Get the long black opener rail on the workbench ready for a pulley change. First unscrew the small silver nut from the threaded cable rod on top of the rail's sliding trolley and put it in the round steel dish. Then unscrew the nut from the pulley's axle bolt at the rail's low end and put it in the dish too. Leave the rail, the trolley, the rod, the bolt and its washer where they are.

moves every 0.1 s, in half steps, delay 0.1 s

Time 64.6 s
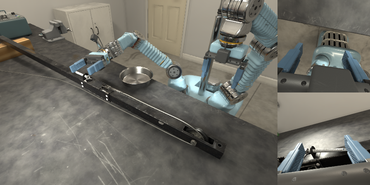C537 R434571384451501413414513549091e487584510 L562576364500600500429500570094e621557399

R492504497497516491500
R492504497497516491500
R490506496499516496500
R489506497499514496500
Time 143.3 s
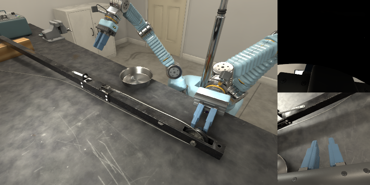C537 R443566429450574456434500575024e503569511 L534586320445525420582500443024e637557402

hold
hold
L501504499513498487497
L501512499526498475500
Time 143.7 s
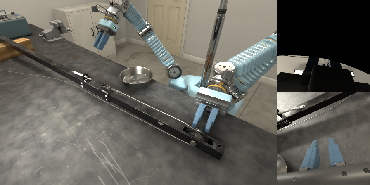C537 R443566429450574456434500575024e503569511 L534586320445525420582500443024e637557402

L499512504513500462500
L500506506488500450500
L499500504467500443500
L500496503461500443500
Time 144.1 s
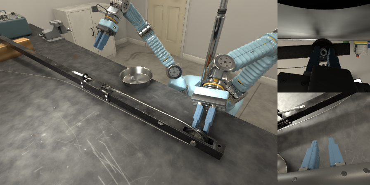C537 R443566429450574456434500575024e503569511 L534588320456541420580478444021e633557401

L501496501469500457500
hold
hold
L501498501500500500488
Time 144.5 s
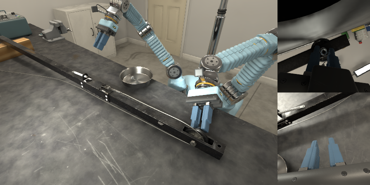C537 R443566429450574456434500575024e503569511 L534588320466537414571450450021e629557400

L500498500501500504500
L500498500515500524500
L503498500532500547500
L503498500547500566500
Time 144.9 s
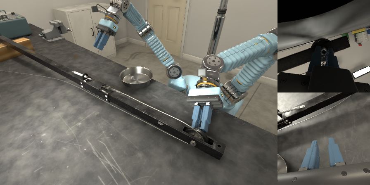C537 R443566429450574456434500575024e503569511 L534588320462539416576461447015e630557400

L503498500554500576500
L503498500554498579500
L503496500548498573500
L503496500542500560500
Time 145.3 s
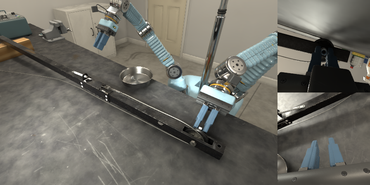C537 R443566429450574456434500575024e503569511 L534588320439540432579528446015e638557402

L503496500532502547500
L504496501518500527500
L504496504507500510500
L503498503501500501500
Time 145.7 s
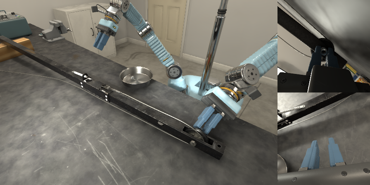C537 R443566429450574456434500575024e503569511 L535588320430536438570553452015e640557403

hold
L501498501
hold
hold
L506496509
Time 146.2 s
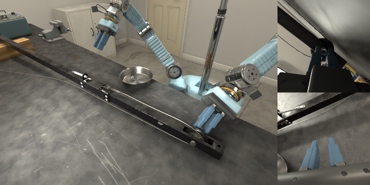C537 R443566429450574456434500575024e503569511 L535588321430536438570553452015e641557403

L513494516
L522480529
L529466539
L532456544
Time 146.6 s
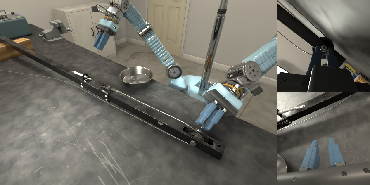C537 R443566429450575456434500575024e503569511 L537586324430536438570553452015e644557405

L525454543e539506518
L507464538500502497500
L487476538500506492500
L467484543500510486500
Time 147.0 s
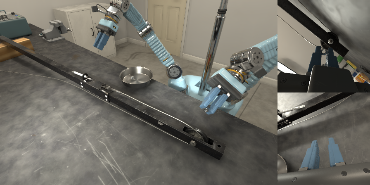C537 R443566429450574456434500575024e503569511 L541579332430537439570552451015e651558409

L451486556499516482500
L440488570499520476500
L430490580499524470500
L422492589499528467500
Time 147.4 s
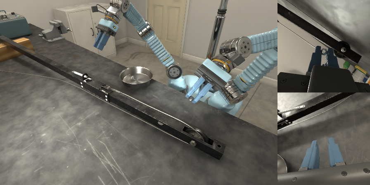C537 R443566429450574456434500575024e503569511 L530576344429546446571542443015e646557407

L417494595499530465500
L414494598501530463500
L414496598499530462500
L414496598499532462500
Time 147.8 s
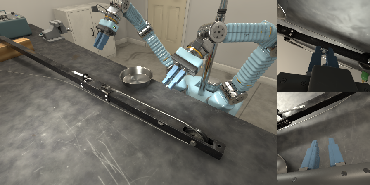C537 R443566429450574456434500575024e503569511 L514576362434564460566524429015e631556404

L418498594499532465500
L425498587499528467500
L432498580498526469500
L441496568499522473500
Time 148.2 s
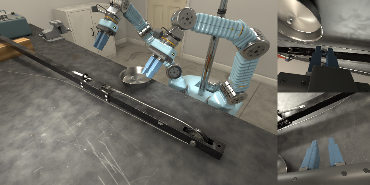C537 R443566429450574456434500575024e503569511 L498576380445579472554509417015e607558404

L451496556499518476500
L467496538499512484500
L480498525499508490500
L491496511
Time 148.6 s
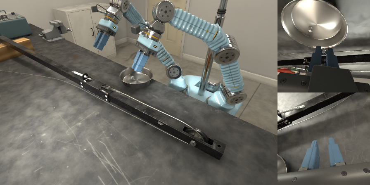C537 R443566429450574456434500575024e504569511 L488576391454586478545500411015e585565409

L499498504501502499500
hold
hold
hold
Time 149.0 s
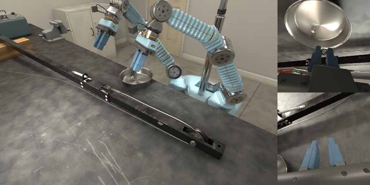C537 R443566429450574456434500575024e504569511 L487576392455587479544500410015e582567410

hold
hold
hold
L504496499
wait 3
L501518499
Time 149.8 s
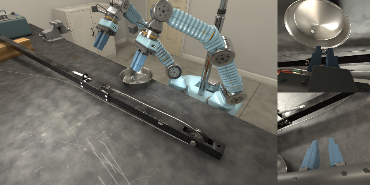C537 R443566429450574456434500575024e504569511 L488576392455587479544500410015e582567410

L501540499
L503556500
L504556501
L504544501
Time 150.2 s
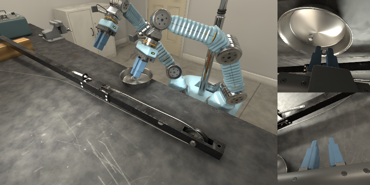C537 R443566429450574456434500575024e503569511 L487586391455587478544500410015e588564407

L504530501
L503516500
L503508500
hold
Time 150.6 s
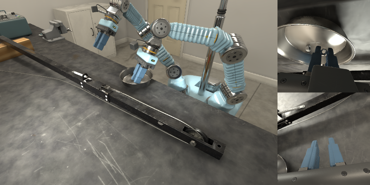C537 R443566429450574456434500575024e503569511 L487591392455587479544500410015e590563406

L503498500
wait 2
L503498500500500500510
L503498500500500500509
hold
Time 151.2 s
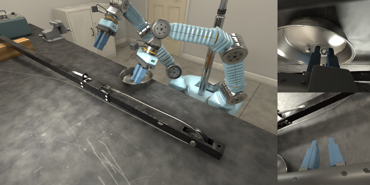C537 R443566429450574456434500575024e503569511 L488591392455587479544500410024e591563406

hold
L501496499
L501494499
L503482500
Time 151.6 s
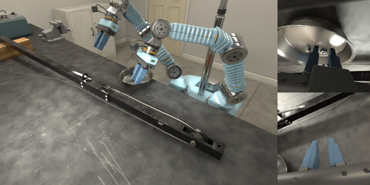C537 R443566429450574456434500575024e503569511 L487591391455587479544500410024e590563406

L504462501
L503442500
L500428500
L510426504
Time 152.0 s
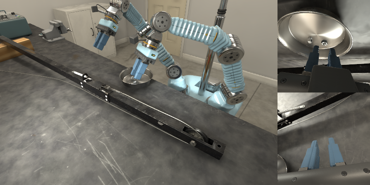C537 R443566429450574456434500575024e504569511 L488583391455587479544500410024e588564407

L527432513
L548436520
L565438529
L567448532
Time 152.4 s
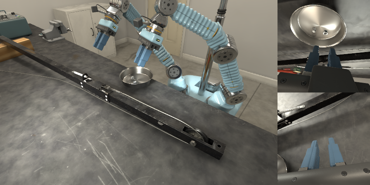C537 R443566429450574456434500575024e504569511 L493570394455587479544501410024e585565411

L559460529
L539476518
hold
L507496502
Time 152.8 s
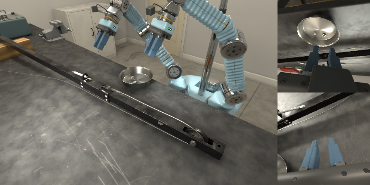C537 R443566429450574456434500575024e503569511 L503563399455587479544500410024e593560412

hold
hold
hold
hold
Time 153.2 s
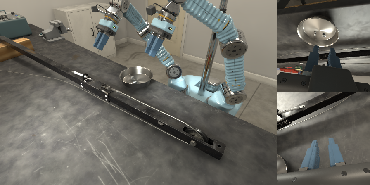C537 R443566429450574456434500575024e503569511 L503563399455587479544500410024e593560412

hold
hold
hold
hold
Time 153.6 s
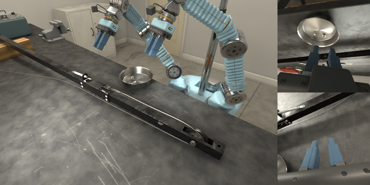C537 R443566429450574456434500575024e503569511 L503563399455587479544500410024e593560412

done
